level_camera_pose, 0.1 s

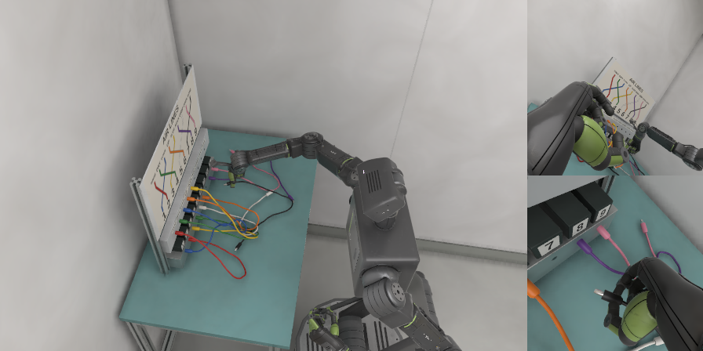R -162 1671 1342, -10 96 -25, -10 24 96, 1, tips 18 35 106, 19 57 107, 6 45 62, -10 43 55, -22 42 50. L 161 1496 695, -8 -9 99, 87 49 11, 17, tips 17 -25 106, 17 -69 108, 6 -44 75, -10 -40 66, -21 -39 59. Base. Camera 1746, -1 77 64, 100 2 0
R460918585490596475490524596001t500500500i500500500m500500500r500500500l500500500 L540874424492491599587549511017t500500500i500500500m500500500r500500500l500500500 B500500500

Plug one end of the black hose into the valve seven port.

R453922585475596488503513599000t503524484i505477483r500499500 Ll500500499
